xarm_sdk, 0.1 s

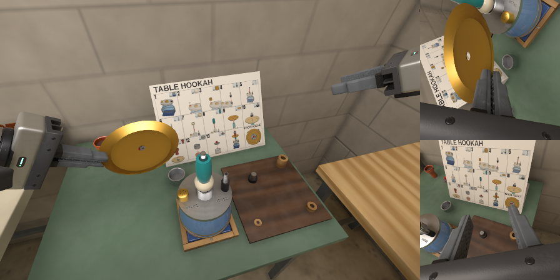R 501 -289 370, 58 58 -57, 71 -71 0, 50. L 361 213 286, 43 -63 -65, -36 54 -76, 2. Base. Head 0 43. Camera 123 0 559, 73 0 -68, 0 -100 0
right.set_servo_cartesian([500.9, -288.7, 369.9, -179.5, -55.1, 44.8])
right.set_gripper_position(384)
left.set_servo_cartesian([361.1, 212.6, 286.0, -130.7, 0.3, -145.9])
left.set_gripper_position(13)
base.move(0.0, 0.0, 0.0)
head.move(-0.1, 43.1)

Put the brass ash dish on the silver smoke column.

right.set_servo_cartesian([501.0, -289.0, 369.4, -179.5, -55.2, 44.8])
left.set_servo_cartesian([359.3, 167.8, 315.7, -129.9, 0.5, -156.4])
left.set_gripper_position(0)
base.move(-0.2, 0.0, 0.0)
head.move(-0.2, 43.0)
